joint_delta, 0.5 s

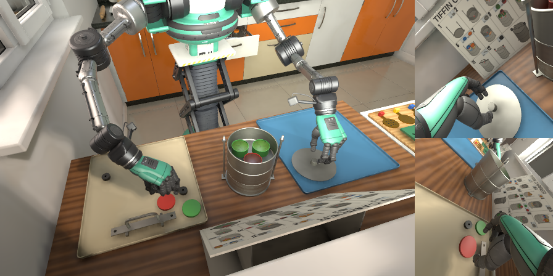R joints 79 54 -89 59 125 -50 -83, 609 -348 69, 19 -6 -98, 40 92 2, 36, tips 15 11 124, 15 81 125, 6 43 74, -10 40 66, -21 39 60. L joints 48 18 -32 71 26 -63 13, 661 158 60, 1 0 -100, -98 18 -1, 35, tips 15 -22 124, 23 -72 125, 7 -72 126, -10 -40 66, -21 -39 59. Torso joints 255. Base. Camera 987 -325 624, -68 22 -70, 35 94 -5

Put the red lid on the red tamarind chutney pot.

R484485510470509490462501t500498500i500503500m500500500r500500500l500500500 L500500500499500500500501t500500500i500500500m500500500r500500500l500500500 B500500500
